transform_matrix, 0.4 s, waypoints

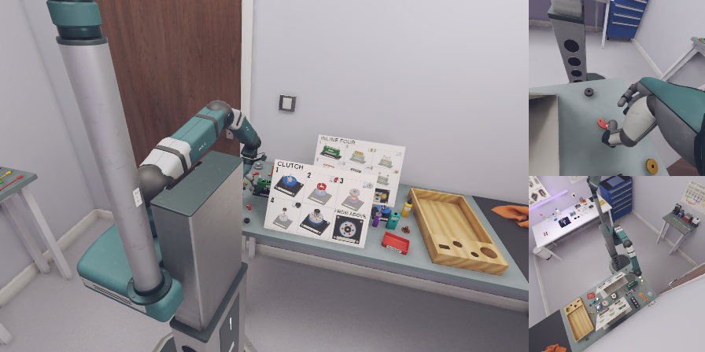R 10 -501 80, -40 6 -91, 56 80 -20, 20, tips 17 23 106, 17 71 107, 6 43 74. Base. Camera -390 435 859, 27 -79 -55, -93 -36 6
matrix: -0.723 0.562 -0.402 0.010 0.593 0.803 0.057 -0.501 0.355 -0.198 -0.914 0.080; gripper: 0.020; thumb: 0.017 0.023 0.106; index: 0.017 0.071 0.107; middle: 0.006 0.043 0.074
base: 0.000 0.000 0.000

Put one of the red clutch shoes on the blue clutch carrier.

matrix: -0.349 0.759 -0.550 0.007 0.807 0.542 0.235 -0.499 0.477 -0.362 -0.801 0.079; middle: 0.006 0.044 0.074
